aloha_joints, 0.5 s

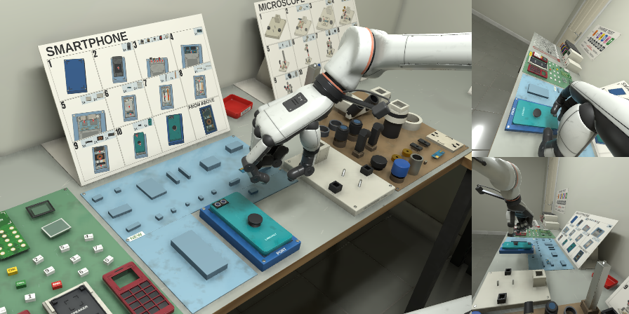R joints -25 -2 113 23 67 -100, 427 319 111, -1 1 -100, 4 100 1, 20, tips 24 37 155, 24 96 157, 9 62 106, -14 57 94, -30 55 85. Torso joints 292. Base. Camera -299 764 740, 74 -36 -57, -36 -93 11
[-0.440, -0.032, 1.977, 0.394, 1.162, -1.743, 0.15, 0.024, 0.037, 0.155, 0.024, 0.096, 0.157, 0.009, 0.062, 0.106, -0.014, 0.057, 0.094, -0.030, 0.055, 0.085, 0.292, 0.000, 0.000, 0.000]

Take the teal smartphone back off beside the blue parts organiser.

[-0.513, 0.103, 1.899, 0.395, 1.273, -1.996, 0.15, 0.024, 0.037, 0.155, 0.023, 0.095, 0.156, 0.009, 0.061, 0.106, -0.014, 0.058, 0.094, -0.030, 0.055, 0.085, 0.292, 0.000, 0.000, 0.000]
